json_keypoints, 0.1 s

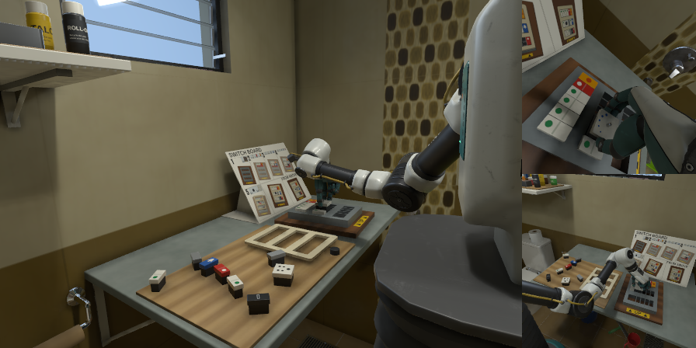R 453 -608 80, 2 0 -100, -6 -100 0, 41, tips 15 18 124, 24 73 125, 6 74 125, -10 43 56, -22 42 51. Base. Camera 102 443 393, 49 -85 -18, -87 -50 -4
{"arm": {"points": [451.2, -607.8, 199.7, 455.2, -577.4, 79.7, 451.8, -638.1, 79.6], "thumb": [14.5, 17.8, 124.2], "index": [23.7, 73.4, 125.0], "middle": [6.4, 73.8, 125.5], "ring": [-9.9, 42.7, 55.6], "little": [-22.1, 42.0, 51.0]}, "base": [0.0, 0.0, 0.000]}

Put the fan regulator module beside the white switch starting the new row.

{"arm": {"points": [452.5, -608.5, 194.7, 455.3, -584.7, 74.9, 452.7, -630.7, 74.6], "thumb": [16.3, 42.7, 118.2], "index": [22.5, 60.8, 122.2], "middle": [5.5, 60.9, 121.3], "ring": [-10.1, 42.1, 56.1], "little": [-21.8, 42.1, 51.2]}, "base": [0.1, 0.0, 0.000]}
